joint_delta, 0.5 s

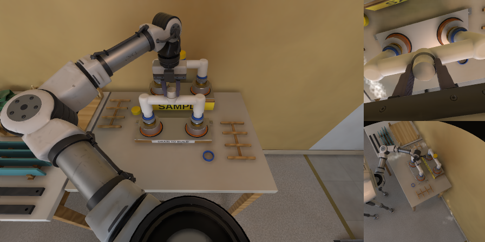R joints -65 102 77 101 -105 -100 135, 716 102 1045, 0 -1 -100, 9 -100 1, 37. Torso joints 631. Base. Camera 248 9 1420, 66 8 -75, 11 -99 0

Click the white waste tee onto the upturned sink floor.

R495486524516517523497491 B500500500
